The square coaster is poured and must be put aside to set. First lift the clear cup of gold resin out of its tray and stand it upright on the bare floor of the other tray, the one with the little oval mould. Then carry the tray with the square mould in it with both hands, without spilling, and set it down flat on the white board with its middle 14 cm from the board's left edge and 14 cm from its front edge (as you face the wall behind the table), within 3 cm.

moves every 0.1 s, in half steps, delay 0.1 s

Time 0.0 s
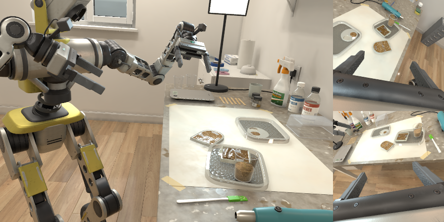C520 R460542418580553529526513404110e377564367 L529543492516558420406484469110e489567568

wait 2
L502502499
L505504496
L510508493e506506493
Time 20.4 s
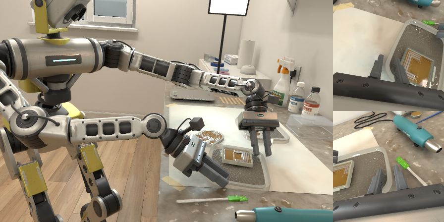C520 R541591385583550477473500404026e423567396 L575591418503571429400500496025e520554506

hold
R500498500500500500474 L500500500501500502475
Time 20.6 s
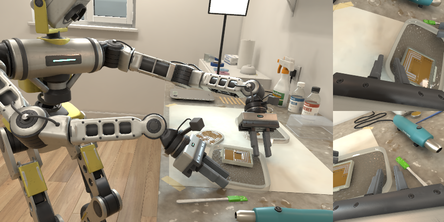C520 R541591385583550477473500404026e423567396 L575591418503571429400500497025e520554506

hold
L500500500500500500500
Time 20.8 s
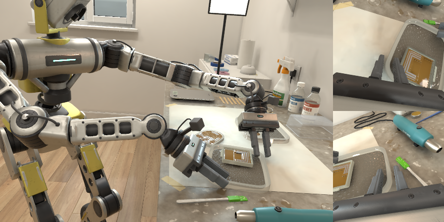C520 R541591385583550477473500404009e423567396 L575591418502571430400500497010e520554505

hold
hold
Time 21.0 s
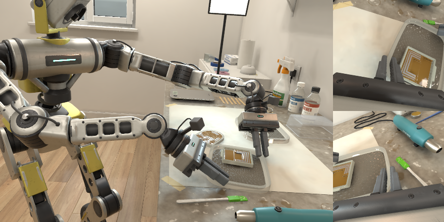C520 R541591385583550477473500404009e423567396 L575591418502571429400500497010e520554505

hold
R500494500 L501494502
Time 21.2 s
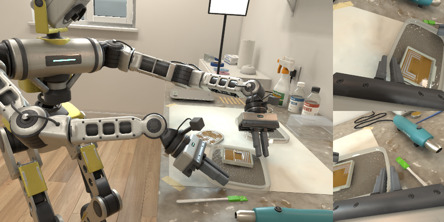C520 R541591385583550477473500404010e423567396 L575591418502571429400500497010e520554505

R500486500 L501488502
R499474498 L501474502
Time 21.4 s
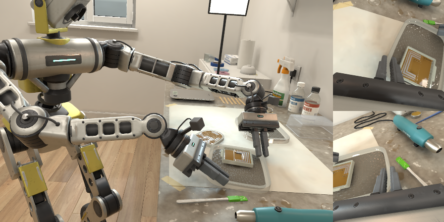C520 R541590385583550477473500404010e423567396 L575591418502571429400500496010e520553505

R499464498 L500464500
R499460498 L500460500
